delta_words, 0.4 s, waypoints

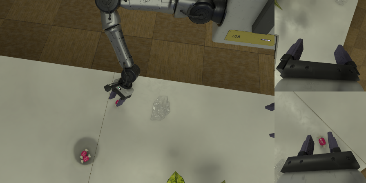R -106 1107 475, -44 79 -43, -70 0 72, 43. L 491 845 277, -52 85 5, 7 -2 100, 94. Base. Camera 1160, 0 91 43, 100 0 0

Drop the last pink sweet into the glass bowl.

R down 30 near 1 tipaway 0
